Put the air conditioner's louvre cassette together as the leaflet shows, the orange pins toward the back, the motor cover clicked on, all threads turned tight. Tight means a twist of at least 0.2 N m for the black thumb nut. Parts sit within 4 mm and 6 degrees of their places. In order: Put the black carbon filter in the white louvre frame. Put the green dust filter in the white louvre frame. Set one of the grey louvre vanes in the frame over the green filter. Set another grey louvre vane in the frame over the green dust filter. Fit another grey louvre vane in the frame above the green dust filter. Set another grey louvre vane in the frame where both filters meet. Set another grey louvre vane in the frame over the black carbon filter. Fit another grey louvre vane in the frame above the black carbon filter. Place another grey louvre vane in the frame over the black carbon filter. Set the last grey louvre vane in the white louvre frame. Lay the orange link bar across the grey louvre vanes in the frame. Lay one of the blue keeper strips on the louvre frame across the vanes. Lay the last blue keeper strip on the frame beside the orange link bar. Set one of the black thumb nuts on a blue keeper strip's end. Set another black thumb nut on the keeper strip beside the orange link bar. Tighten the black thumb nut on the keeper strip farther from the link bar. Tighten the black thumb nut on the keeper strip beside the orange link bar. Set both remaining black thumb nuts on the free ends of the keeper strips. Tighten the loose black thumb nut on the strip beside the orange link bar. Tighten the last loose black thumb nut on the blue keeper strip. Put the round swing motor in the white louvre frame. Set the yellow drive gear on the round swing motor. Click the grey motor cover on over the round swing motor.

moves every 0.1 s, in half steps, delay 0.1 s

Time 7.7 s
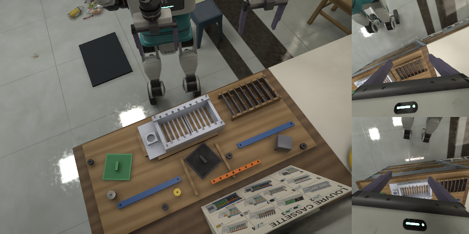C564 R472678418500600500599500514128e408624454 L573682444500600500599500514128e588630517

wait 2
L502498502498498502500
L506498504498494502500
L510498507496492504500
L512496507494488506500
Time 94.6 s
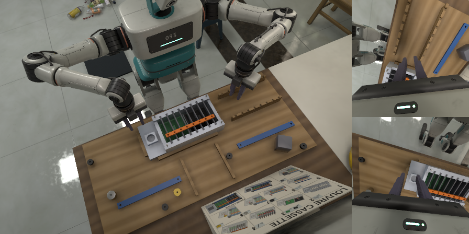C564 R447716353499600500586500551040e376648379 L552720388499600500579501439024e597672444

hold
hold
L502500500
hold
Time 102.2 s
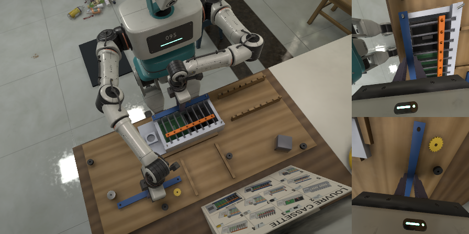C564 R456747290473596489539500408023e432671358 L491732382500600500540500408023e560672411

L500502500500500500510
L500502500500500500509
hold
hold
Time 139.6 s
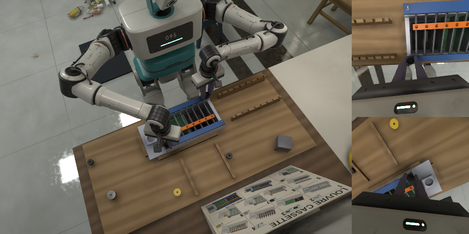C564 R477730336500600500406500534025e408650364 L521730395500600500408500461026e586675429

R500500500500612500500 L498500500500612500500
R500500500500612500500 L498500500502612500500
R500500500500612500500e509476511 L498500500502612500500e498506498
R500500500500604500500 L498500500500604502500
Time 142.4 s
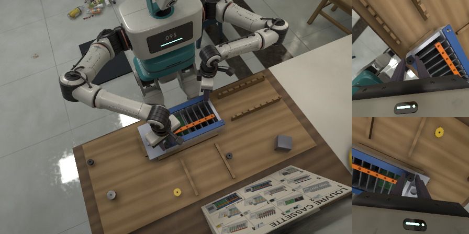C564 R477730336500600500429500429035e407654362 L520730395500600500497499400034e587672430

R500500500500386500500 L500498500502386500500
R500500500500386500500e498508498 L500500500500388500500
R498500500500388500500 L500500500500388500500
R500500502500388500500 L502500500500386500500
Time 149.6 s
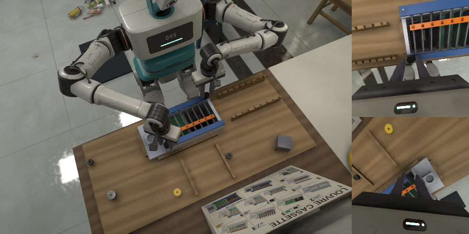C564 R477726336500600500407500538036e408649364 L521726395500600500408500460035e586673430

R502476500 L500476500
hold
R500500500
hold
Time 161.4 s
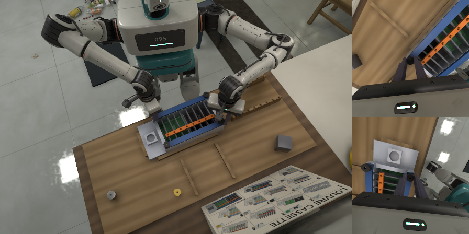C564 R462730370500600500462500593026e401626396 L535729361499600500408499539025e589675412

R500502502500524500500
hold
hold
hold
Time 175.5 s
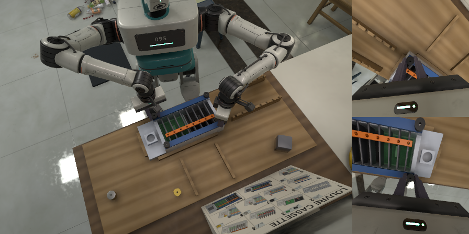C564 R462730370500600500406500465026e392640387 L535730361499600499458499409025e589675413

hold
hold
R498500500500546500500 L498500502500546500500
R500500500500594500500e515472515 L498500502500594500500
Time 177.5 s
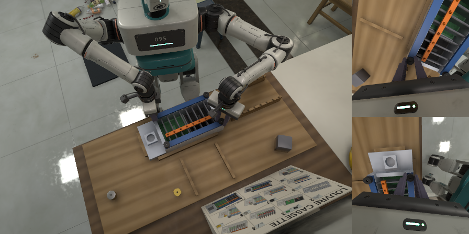C564 R462730370500600500481500598027e403625397 L535730361499600500417499556025e589677412

hold
hold
R500500500500498500500
R500500500500470500500 L500500500500470500500e502492502
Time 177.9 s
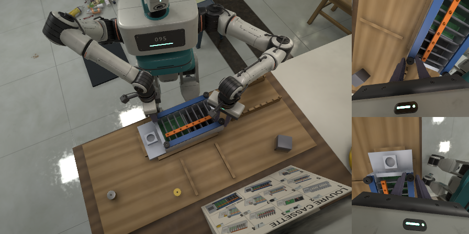C564 R462730370500600500481500598035e403625397 L535730361499600500417499556034e589677412

R500500500500424500500 L498500500500424500500
R500500500500396500500 L498500500500396500500
R500502500500388500500 L500500500502388500500
R500500500500386500500 L500500500500386500500e500492502
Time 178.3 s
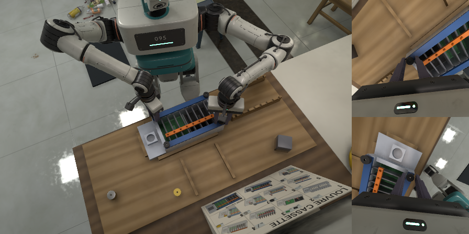C564 R462730370500600500430500571035e399629393 L535730361499600500400499502034e589676412

R498500500500386500500 L500500500500386500500
R498500500500388500500e481530483 L500498500500386500500
R500498498500388500500 L500498498500386500500
R500500498500386500500 L500502500500388500500
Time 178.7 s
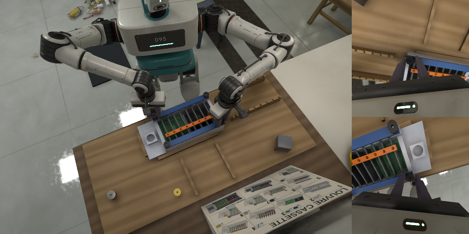C564 R462730370500600500400500494035e394637389 L535730361499600499434499425034e589675413

R500502498500386500500 L500502500500388500500
R502500500500388500500e491526487 L500500498500386500500e500494500
R502500502500388500500 L500500500500386500500
R500500500500386500500 L502500500500386500500
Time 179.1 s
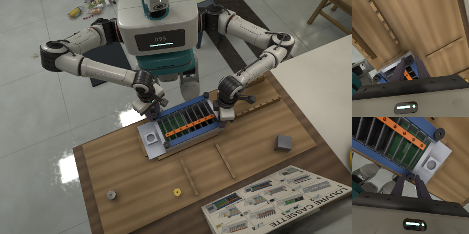C564 R462730370500600500439500421035e391643385 L535730361500600499513499401034e589674413

R500500500500386500500e493524489 L502500500500386500500e500494500
R500500500500388500500 L500500500502386500500
R500500500500388500500 L500500500500388502500
R500502500502386500500e499520492 L500500500500388500500e500492502
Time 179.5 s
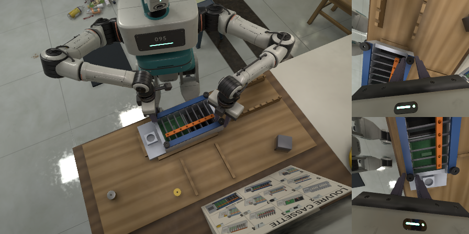C564 R462730370500600500520499402035e389649383 L535730361500600499583499445034e589673413

R500500500500386502500 L500500500500386500500
R502500500500386500500 L500500500500386500500
R500500500500386500500 L502500500500386500500
R500500500500388500500e498518496 L502500500500386500500e502492500
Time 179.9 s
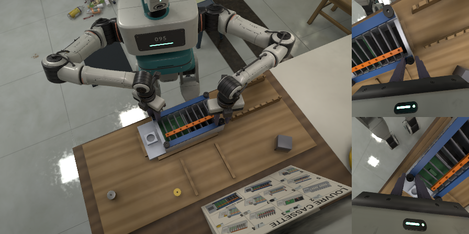C564 R462730370500600500588500452035e388654381 L535730361501600499596499527034e589672413

R500500502500388500482 L500500502500388500482
R500500500500416500500 L500498502500416500500
R500502500500462502500 L500500500500462502500
hold
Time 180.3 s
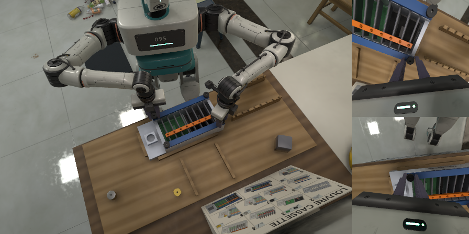C564 R462730370500600500598500518026e387658380 L535730361501600500557500582034e589671413

R502500500500500500500
hold
hold
R502500500500526500500 L500500500500526500500
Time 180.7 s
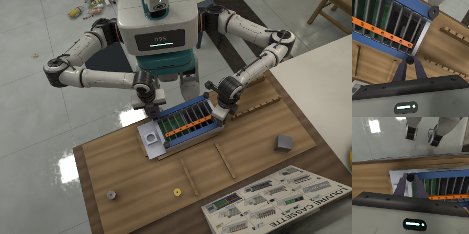C564 R462730370500600500598500519025e388658380 L535730361500600500556500583025e589671413

R502500500500564500500e502484504 L500500500500564500500
R502500500500588500500 L500500500500588500500
R502500500500596500500 L500500500500594500500e500500500
R500500500500596500500 L500500500500596500500
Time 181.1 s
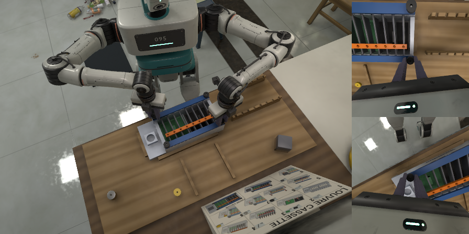C564 R462730370500600500596500471025e388656381 L535730361500600500589500546025e589672413

R500500498500596500500 L500500500500596500500
R500500498500596500500e503478508 L500500500500594500500
R500500498500596500500 L500500500500594500500e500500500
R500500500500596500500 L500500500500596500500
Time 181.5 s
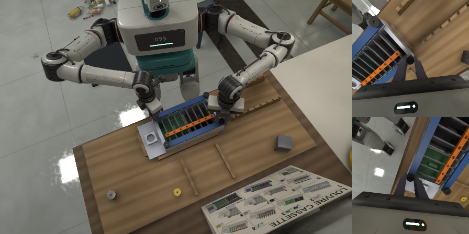C564 R462730370500600500553500415025e389652382 L535730361500600499597500476025e589673413

R500500500500596500500 L500500498500596500500
R500500500500570500500 L500500498500570500500
R500500500500532500500 L500500498500532500500
hold
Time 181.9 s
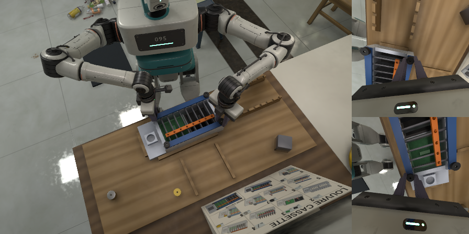C564 R462730370500600500497500400025e389649383 L535730361500600499568499427025e589674413

hold
R500500500500532500500 L500500500500532500500
R500500500500566500500 L500500500500566500500e502498502
R500500500500578500500 L500500500500578500500
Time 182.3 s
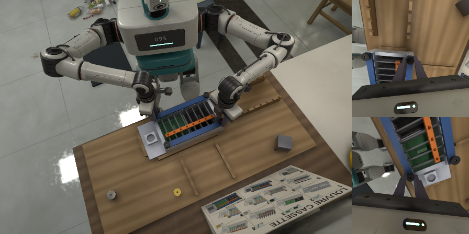C564 R462730370500600500479500402025e389648383 L535730361500600499554499416025e589674413

R500500500500578500500e509476511 L500500500500580500500
R500500500500580500500 L500500500500580500500
R500500500500580500500 L500500500500578498500
R500500500500578500500 L500500500498578498500e500500500
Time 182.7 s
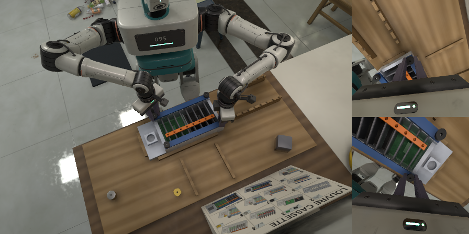C564 R462730370500600500427500431025e391643385 L535730361500600499497499400025e589674413

R500500498500578500500 L500500500500580500500
R500500498500580500500 L500500500500582500500
R500500498500578500500 L500500500500578500500
R500500500500476500500 L500500500500476500500
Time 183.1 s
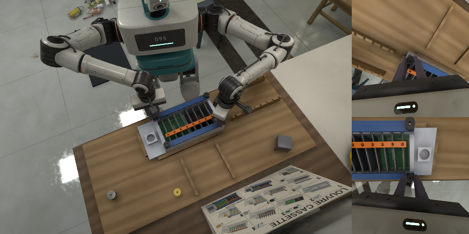C564 R462730370500600500402500483024e392640387 L535730361500600499443499418025e589675413

hold
hold
hold
hold
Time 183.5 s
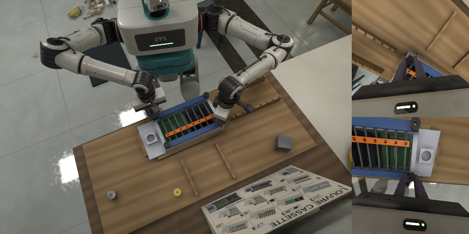C564 R462730370500600500406500466024e392641387 L535730361500600499457499410024e589676413

R500500502500520500500
R500500502500542500500e507484509
R500500502500552500500
R500500500500492500500 L500500500500500500500
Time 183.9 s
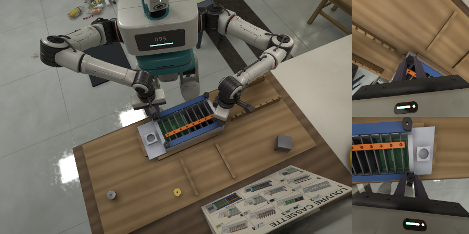C564 R462730370500600500401500484024e392640387 L535730361500600499457499410024e589676413

hold
hold
hold
hold
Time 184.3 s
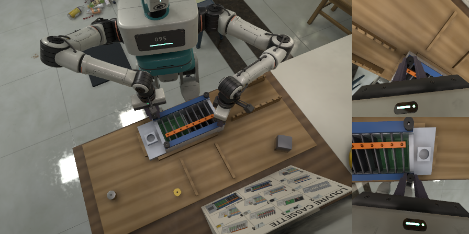C564 R462730370500600500403500477024e392640387 L535730361500600499457499410024e589676413

R500500500500524500500 L500500500500526500500
R500500500500550500500 L500500500500554500500
R500500500500562500500 L500500502500566500500
R500500500500564500500 L500500502500568500500
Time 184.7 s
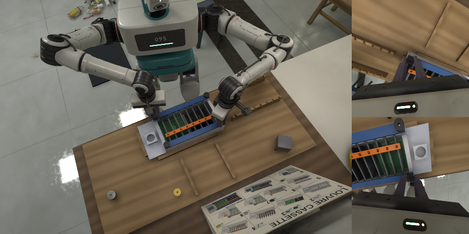C564 R462730370500600500400500499024e393639388 L535730361500600499438499422024e589676412

R500500500500566500500 L500500502500570500500
R500500500500562500500 L500500500500564500500
R500500500500540500500 L500500500500542500500e502494502
R500500498500518500500
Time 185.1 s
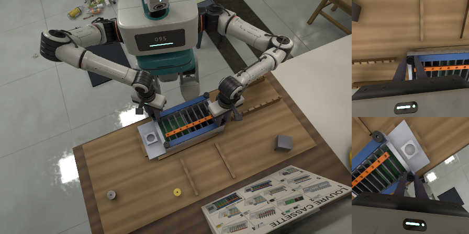C564 R462730370500600500408500540025e395636389 L535730361500600500410500456026e589677412

hold
hold
hold
R500500500500504500510 L500500500500502500510
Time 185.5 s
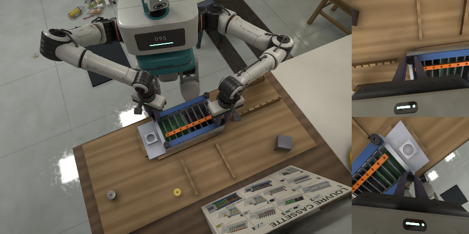C564 R462730370500600500410500543025e395635390 L535730361500600499409499459026e589676412

L500500500500502500509
hold
hold
hold
